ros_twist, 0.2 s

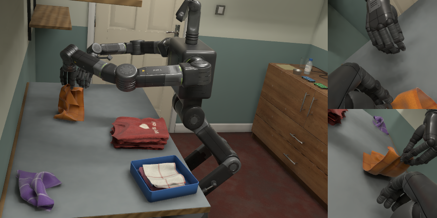R 502 -229 79, 9 22 -97, 36 90 24, 34, tips 15 22 124, 21 71 125, 4 71 125, -12 72 122, -27 74 109. L 582 -78 128, 0 2 -100, -4 100 2, 0, tips 16 -40 125, 23 -51 126, 4 -51 126, -13 -47 122, -28 -49 109. Base. Camera 586 1617 784, -26 -88 -40, -96 23 13

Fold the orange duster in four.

right_twist: {linear: {x: 0.000, y: 0.000, z: 0.000}, angular: {x: 0.00, y: 0.00, z: 0.00}}
right_gripper: {position: 0.035}
right_thumb: {thumb_x: 0.000, thumb_y: 0.000, thumb_z: 0.000}
right_index: {index_x: 0.000, index_y: 0.000, index_z: 0.000}
right_middle: {middle_x: 0.000, middle_y: 0.000, middle_z: 0.000}
right_ring: {ring_x: 0.000, ring_y: 0.000, ring_z: 0.000}
right_little: {little_x: 0.000, little_y: 0.000, little_z: 0.000}
left_twist: {linear: {x: 0.000, y: -0.031, z: -0.036}, angular: {x: 0.03, y: 0.01, z: -0.01}}
left_gripper: {position: 0.000}
left_thumb: {thumb_x: 0.000, thumb_y: 0.000, thumb_z: 0.000}
left_index: {index_x: 0.000, index_y: 0.000, index_z: 0.000}
left_middle: {middle_x: 0.000, middle_y: 0.000, middle_z: 0.000}
left_ring: {ring_x: 0.000, ring_y: 0.000, ring_z: 0.000}
left_little: {little_x: 0.000, little_y: 0.000, little_z: 0.000}
cmd_vel: {linear: {x: 0.000, y: 0.000}, angular: {z: 0.00}}
